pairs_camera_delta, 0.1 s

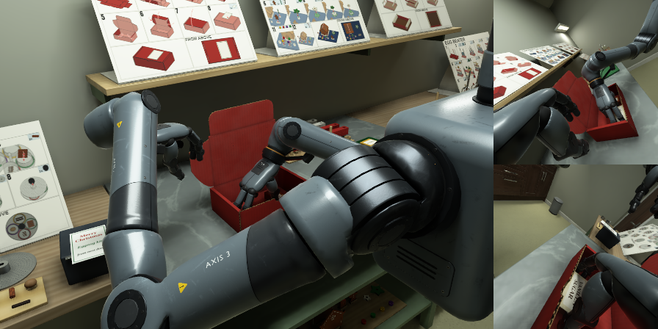R 35 124 992, 5 90 42, -84 27 -48, 84, tips 16 -4 124, 28 97 125, 6 97 124, -13 41 62. L -132 -1 850, 23 71 67, -48 68 -56, 45, tips 17 -16 124, 26 -78 125, 6 -78 125, -13 -40 67. Base. Camera 555, -5 -90 -42

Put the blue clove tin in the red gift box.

R: position x=+0 y=-2 z=-1 grip=+1 thumb thumb_x=+0 thumb_y=+0 thumb_z=+0 index index_x=+0 index_y=+1 index_z=+0 middle middle_x=+0 middle_y=+1 middle_z=+0 ring ring_x=+0 ring_y=-1 ring_z=+3 | L: position x=+0 y=+0 z=+0 grip=+1 thumb thumb_x=+0 thumb_y=+0 thumb_z=+0 index index_x=+0 index_y=+0 index_z=+0 ring ring_x=+0 ring_y=+0 ring_z=-1 | base forward=+0 left=+0 turn_left=+0.0
